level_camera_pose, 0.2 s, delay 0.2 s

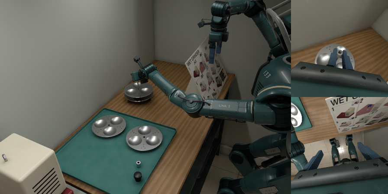R 297 482 1050, 0 100 0, 48 0 88, 110. L -77 670 1214, -32 58 75, 92 0 39, 17. Base. Camera 809, -3 55 83, 100 5 0
R574621513500600500548500588110 L481668553468558575592500539017 B500500500

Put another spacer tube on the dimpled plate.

L481680553468558575592500539000
